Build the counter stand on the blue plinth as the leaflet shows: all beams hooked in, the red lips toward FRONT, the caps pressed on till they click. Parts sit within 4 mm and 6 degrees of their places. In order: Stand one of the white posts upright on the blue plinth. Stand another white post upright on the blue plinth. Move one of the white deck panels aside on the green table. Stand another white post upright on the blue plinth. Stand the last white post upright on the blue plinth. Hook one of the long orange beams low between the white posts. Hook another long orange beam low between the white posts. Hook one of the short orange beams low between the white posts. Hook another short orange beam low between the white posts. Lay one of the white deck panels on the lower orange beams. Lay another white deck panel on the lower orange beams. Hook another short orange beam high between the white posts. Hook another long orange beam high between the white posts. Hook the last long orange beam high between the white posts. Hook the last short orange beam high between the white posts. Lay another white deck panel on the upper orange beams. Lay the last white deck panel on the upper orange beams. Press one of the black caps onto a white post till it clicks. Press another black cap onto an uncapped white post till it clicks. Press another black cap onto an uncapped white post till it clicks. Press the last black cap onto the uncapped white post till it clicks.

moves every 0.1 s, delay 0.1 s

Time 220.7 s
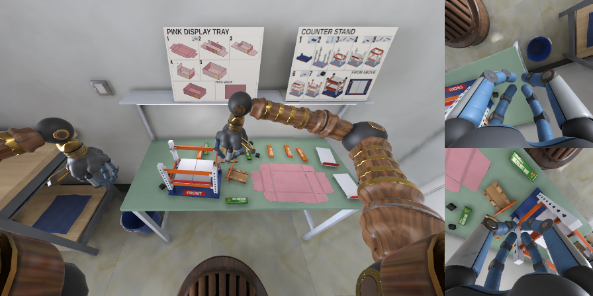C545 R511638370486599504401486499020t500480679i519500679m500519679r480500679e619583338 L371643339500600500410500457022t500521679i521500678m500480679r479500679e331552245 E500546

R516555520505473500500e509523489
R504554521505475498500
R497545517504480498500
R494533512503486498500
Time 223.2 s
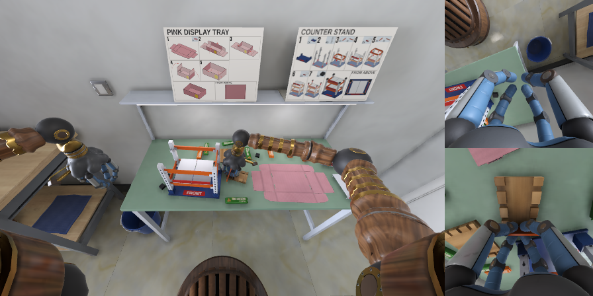C545 R513683381487599505411490455013t500484680i516500680m499516680r483500680e616603334 L371643339500600500410500457022t500521679i521500678m500480679r479500679e331553245 E500546

Rt500509494i487500492m501486492r513500492
Rt500512493i483500489m501482489r517499490
Rm502484490
Ri486503492r514497492
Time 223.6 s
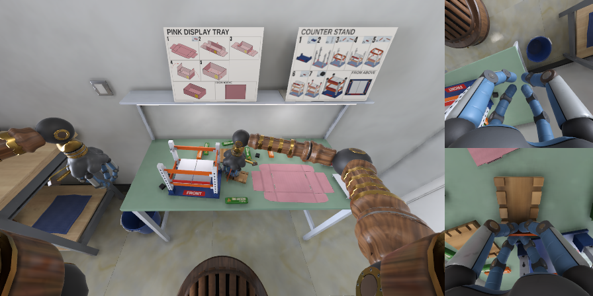C545 R512683381487599505411490456008t500486677i513498677m499513678r486501677e616603334 L371643339500600500410500457022t500521679i521500678m500480679r479500679e331553245 E500546

hold
Ri487504492
R500498499
R500487499m503485491r513496492
R501473498e502485504
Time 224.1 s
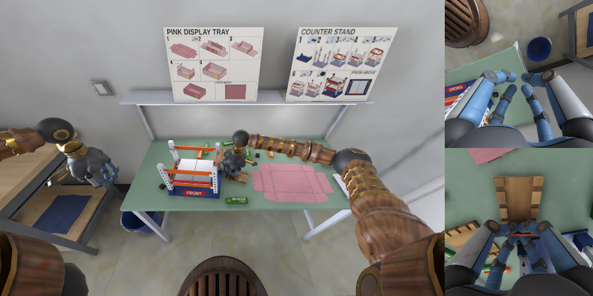C545 R512681380487599505411490455008t500486677i512498677m499513678r486501677e617602334 L371643339500600500410500457022t500521679i521500678m500480679r479500679e331553245 E500546

R503459495500501501500i487505492r513495492e508478503
R504450490e510477502
R503444486500501501500e510475502
R499441484500502501500t500510494i487506492m504486491r513494492e505471505
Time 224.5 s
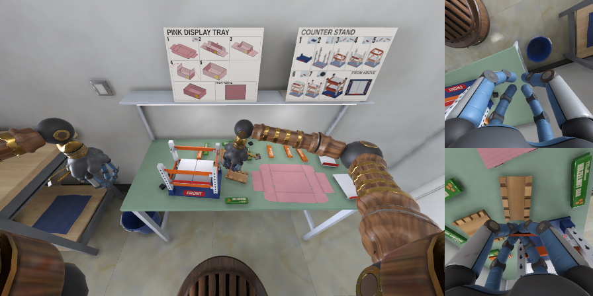C545 R513661377485599506410489457008t500486677i512498677m499513678r486501677e621592335 L371643339500600500410500457022t500521679i521500678m500480679r479500679e331553245 E500546

R493441484500502499500
R487441485500502498500
R479443486499502498500
R473446487499501498500r513493492e472466520
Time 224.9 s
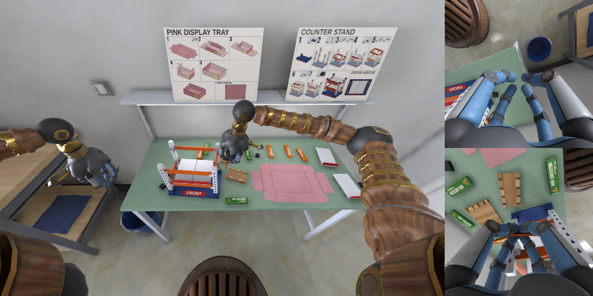C545 R508635371487599507409491460008t500486677i512498677m499513677r486501677e617579340 L371643339500600500410500457022t500521679i521500678m500480679r479500679e331553245 E500546

R463453488499501497500e459465524
R455460489498501497500e451470524
R447469491497500498500i487507492r513492492e443478523
R443477494498500498500e439482519 Le500499503
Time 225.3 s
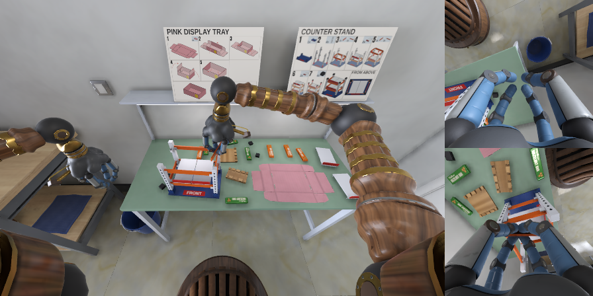C545 R489618366491600505408494461008t500486677i512498677m499513677r486501677e597566350 L371644339500600500410499457022t500521679i521500678m500480679r479500679e331553245 E500546

R442487495498500498500e435489516
R440491496498499499500t500511494m505486492r513491493e437491511
R440496497498498499500e437493507
R440501498498498499500i488508493e436498503
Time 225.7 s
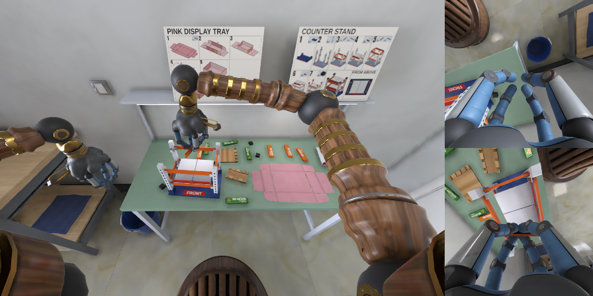C545 R462613365495600501408496460008t500486677i512499677m499513678r486501677e568559355 L371642339500600500410499457022t500521679i521500678m500480679r479500679e331552245 E500546

R440507499499498499500e436502500
R443515501500497499500e436507496
R448523504501497499500e441509493
R454530506502497499500i487508492m506485491r513490491e448513490 Le500505501
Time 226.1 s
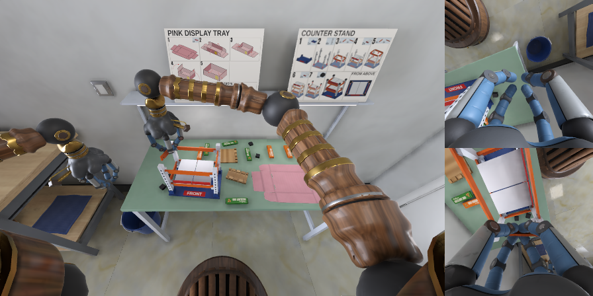C545 R437621365499600498410498457008t500486677i512499677m499513678r486501678e541563353 L372645339500600500410500457022t500521679i521500678m500480679r479500679e331553245 E500546

R465527506502497499500e457511490
R476523505502497500500e470512492
R489510503e485505496
Re495502499
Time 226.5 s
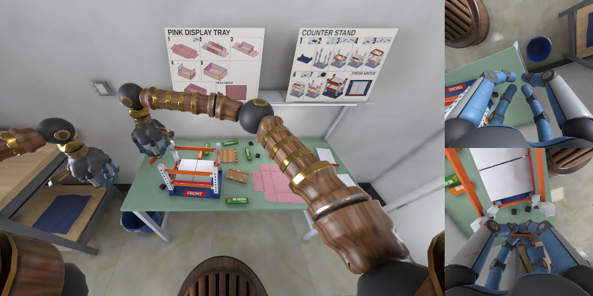C545 R425629367501600499412500453008t500486677i512499677m499513678r486501677e528566349 L372643339500600500410500457022t500521679i521500678m500480679r479500679e332552245 E500546

R503499500
Ri488509492m507485491r513490492
hold
R500500499
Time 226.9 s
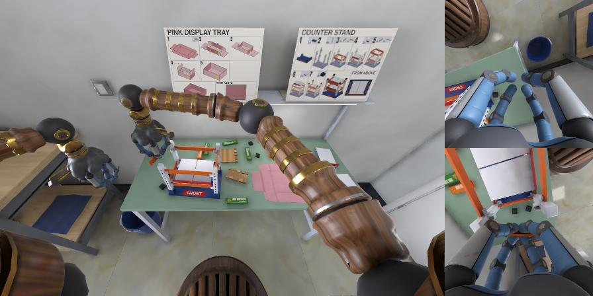C545 R425629367500600500412500453008t500486677i513499677m499513678r486501677e528566350 L372643339500600500410499457022t500521679i521500678m500480679r479500679e331552245 E500546

R504501499501500500500
R511502498
R515501498501499500500
R514500500
